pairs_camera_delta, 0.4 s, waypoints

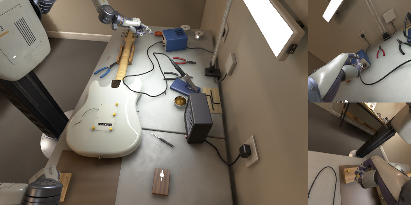R -332 290 573, 1 61 79, -76 -51 40, 3, tips 15 37 125, 24 55 126, 6 56 126, -10 42 57, -22 41 52. L -77 -390 1031, 37 49 79, -90 40 17, 0, tips 33 -78 94, 29 -110 121, 5 -40 64, -10 -37 59, -22 -37 54. Base. Camera 716, 0 -61 -79

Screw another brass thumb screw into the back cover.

R: position x=+19 y=-81 z=+12 rotation rx=-0.1 ry=-12.1 rz=-15.3 grip=-3 thumb thumb_x=+0 thumb_y=+10 thumb_z=-3 index index_x=-2 index_y=-4 index_z=-2 middle middle_x=+0 middle_y=-5 middle_z=-2 ring ring_x=-1 ring_y=+1 ring_z=-1 little little_x=+0 little_y=+0 little_z=+0 | L: position x=+0 y=+0 z=+0 rotation rx=-0.3 ry=+0.5 rz=+0.4 thumb thumb_x=+0 thumb_y=+0 thumb_z=+0 index index_x=+0 index_y=+0 index_z=+0 middle middle_x=+0 middle_y=+0 middle_z=+0 ring ring_x=+0 ring_y=+0 ring_z=+0 little little_x=+0 little_y=+0 little_z=+0 | base forward=+0 left=+0 turn_left=+0.0
